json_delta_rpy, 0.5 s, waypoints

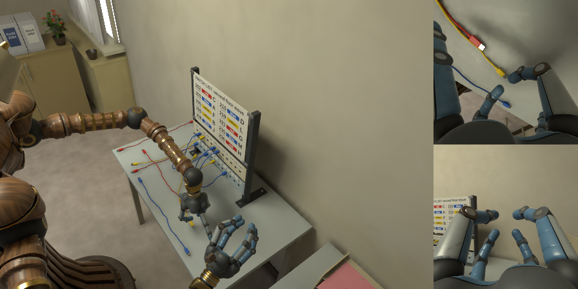R 713 -445 1200, 82 38 42, 57 -51 -64, 49, tips 0 -34 179, 35 0 179, 0 34 179, -35 0 179. L 658 -102 841, -1 0 -100, 99 14 -1, 20, tips 0 20 163, 145 0 159, -1 -20 162, -146 0 158. Base. Camera 374 -920 2049, 33 68 -65, 91 -42 2

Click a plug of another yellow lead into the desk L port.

{"right": {"position": {"x": 1.0, "y": -2.7, "z": 0.0}, "rotation": {"roll": 0.0, "pitch": -0.1, "yaw": -0.2}, "thumb": {"thumb_x": 0.0, "thumb_y": 1.1, "thumb_z": 0.2}, "index": {"index_x": 0.1, "index_y": 0.0, "index_z": 0.0}, "middle": {"middle_x": 0.0, "middle_y": -0.7, "middle_z": 0.7}, "ring": {"ring_x": -0.1, "ring_y": 0.0, "ring_z": 0.0}}, "left": {"position": {"x": 0.0, "y": 0.0, "z": -22.0}, "rotation": {"roll": -0.2, "pitch": -0.4, "yaw": 0.2}, "thumb": {"thumb_x": 0.0, "thumb_y": -1.1, "thumb_z": -0.7}, "index": {"index_x": 1.5, "index_y": 0.0, "index_z": -0.7}, "middle": {"middle_x": 0.0, "middle_y": 0.7, "middle_z": -0.4}, "ring": {"ring_x": 0.2, "ring_y": 0.0, "ring_z": -0.1}}, "base": {"forward": 0.0, "left": 0.1, "turn_left": 0.0}}
